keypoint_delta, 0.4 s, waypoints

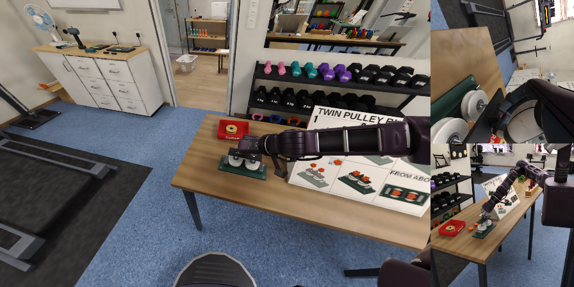R 113 415 349, 10 84 54, -98 -1 20, 3, tips 13 31 104, 19 47 105, 4 46 105, -9 35 47, -18 35 43. Base. Camera 525, 0 73 69, 100 0 0

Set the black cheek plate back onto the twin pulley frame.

R503508502496500500504500498t502520491i499489495m500491495r500500500l500500500 B500500500
